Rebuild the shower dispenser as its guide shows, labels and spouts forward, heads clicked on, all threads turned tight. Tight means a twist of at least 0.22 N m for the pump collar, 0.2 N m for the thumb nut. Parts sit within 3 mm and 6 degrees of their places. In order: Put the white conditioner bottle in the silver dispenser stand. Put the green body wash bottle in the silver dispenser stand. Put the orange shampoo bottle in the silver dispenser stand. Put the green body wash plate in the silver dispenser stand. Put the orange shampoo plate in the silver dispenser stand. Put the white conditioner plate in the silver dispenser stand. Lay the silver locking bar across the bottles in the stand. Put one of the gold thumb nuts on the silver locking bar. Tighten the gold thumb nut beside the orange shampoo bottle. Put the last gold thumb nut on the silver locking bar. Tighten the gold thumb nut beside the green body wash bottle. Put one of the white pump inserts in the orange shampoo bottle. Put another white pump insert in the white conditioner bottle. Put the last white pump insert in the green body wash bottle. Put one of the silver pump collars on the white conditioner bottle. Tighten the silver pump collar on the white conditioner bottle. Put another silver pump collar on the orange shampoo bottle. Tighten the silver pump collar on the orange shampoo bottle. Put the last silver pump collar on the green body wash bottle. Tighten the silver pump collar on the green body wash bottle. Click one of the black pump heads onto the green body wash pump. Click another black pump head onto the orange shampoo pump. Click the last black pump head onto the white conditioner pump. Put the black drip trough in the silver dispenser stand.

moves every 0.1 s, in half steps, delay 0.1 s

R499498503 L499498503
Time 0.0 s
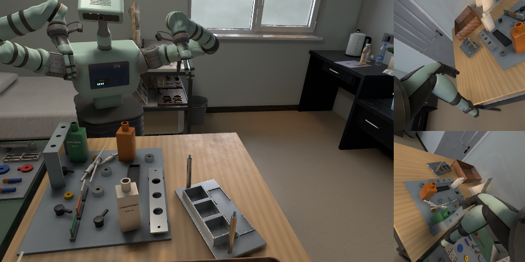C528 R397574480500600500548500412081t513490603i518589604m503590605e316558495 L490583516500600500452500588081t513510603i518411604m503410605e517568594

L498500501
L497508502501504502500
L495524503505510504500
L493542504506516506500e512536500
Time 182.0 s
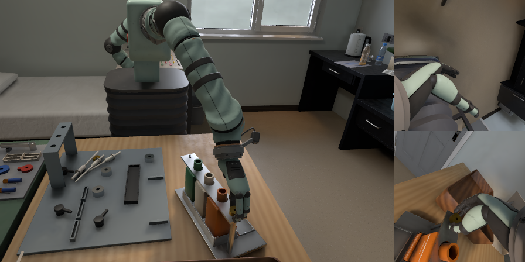C528 R527611364500600500519500402022t513521605i520555606m505556606e486524435 L479665630590510458498404473081t513510603i518411604m503410605e388586641

Rt502517495i499493498m500494497
Rt503529489i498488495m499489494
Rt504533485i498486494m499487493
R501496502498506501500t505535483i498484493m499486493
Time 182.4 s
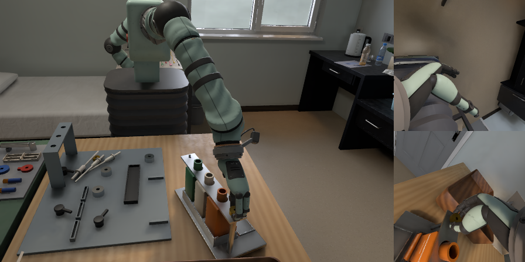C528 R527611364500600500519500402017t512524604i520553605m505554604e486524435 L479665630590510458498404473081t513510603i518411604m503410605e388586641

R503496501498536501500
R503496501500562500500
R503496501500556500500t506532484
R503496501500540500500t506530486i496486495m501488495
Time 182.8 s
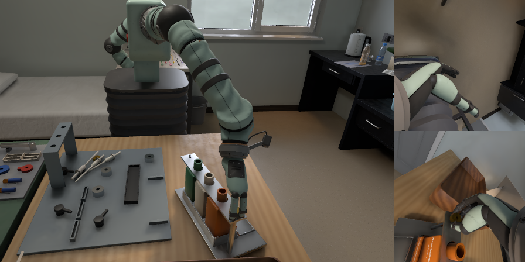C528 R527611364500600500486500401016t510525604i522553605m504553604e489527435 L479665630590510458498404473081t513510603i518411604m503410605e388586641

R503496501500530500500t506528488m501489496
R503494501498528501500t507526489i497488496m501490496
R503496501498528501500t507524490i498488496
R503496501500528500500t506523491i498489496m499491496
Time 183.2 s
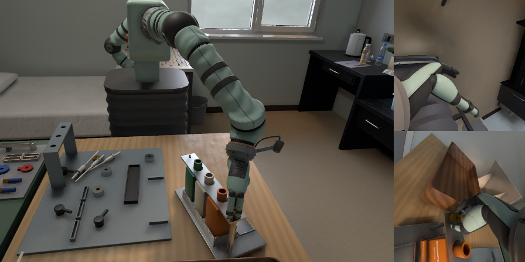C528 R527611364500600500464500407017t511524604i520554605m506554604e492531435 L479665630590510458498404473081t513510603i518411604m503410605e388586641

R503496501500528500500t505522492
R503496501500528500500m499492497
R503496501500528500500t505523491m500492497
R501496502500526500500t506524490i498488496m501491496
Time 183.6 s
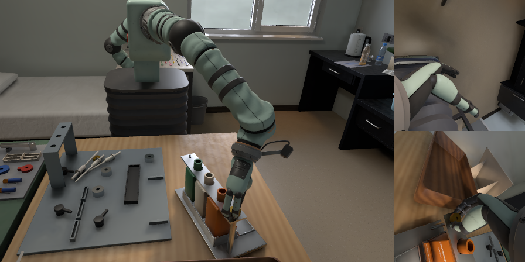C528 R527611364500600501446501416017t511524604i520554605m504554604e496536436 L479665630590510458498404473081t513510603i518411604m503410605e388586641

R501496502498516501500t506526490i498487496m500490496
R503496501498506501500t506528488i498486495m500489495
Rt506529487i498485494m500488495
hold
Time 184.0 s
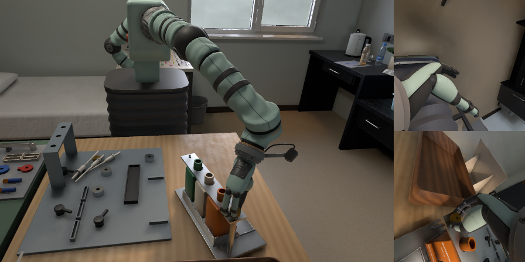C528 R527611364500600500439500420017t512524604i520554605m505554604e498538437 L479665630590510458498404473081t513510603i518411604m503410605e388586641

Rt505522492i498489496m500491496
Rt502508498i499497499m499497499
Rt500499500i500501500m499501500
Rt500499500i500502500m500501500
R502496503t500499500i500502500m500502500
Rt500499500i500503500m500502500
Rt501495500i500504500m500505500
